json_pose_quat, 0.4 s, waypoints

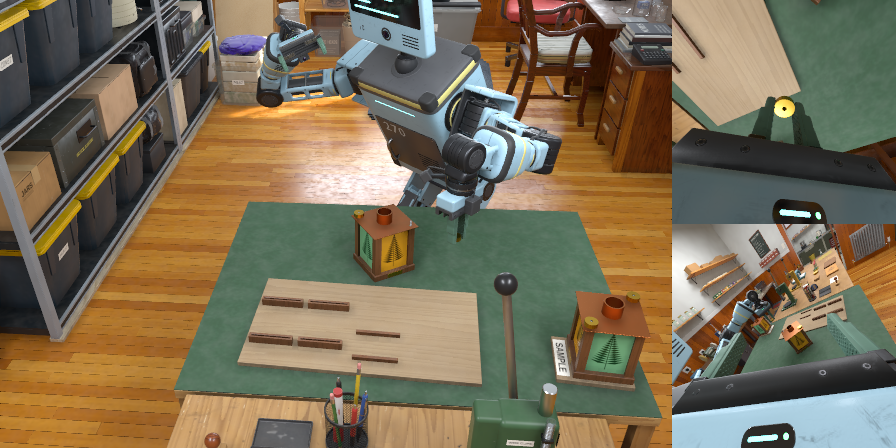R 406 -139 415, 48 87 -7, 81 -47 -35, 110. L 520 546 192, 0 1 -100, -100 -5 0, 24. Base. Camera 1524 1306 1028, -54 -64 -54, -75 66 -2
{"right": {"position": [0.406, -0.139, 0.415], "rotation": [0.448, -0.686, -0.252, -0.515], "gripper": 0.110}, "left": {"position": [0.520, 0.546, 0.192], "rotation": [0.004, -0.724, 0.690, 0.002], "gripper": 0.024}, "base": [0.000, 0.000, 0.000]}

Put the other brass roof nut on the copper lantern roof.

{"right": {"position": [0.405, -0.139, 0.415]}, "left": {"position": [0.509, 0.505, 0.193], "rotation": [0.003, -0.857, 0.515, -0.001], "gripper": 0.000}}
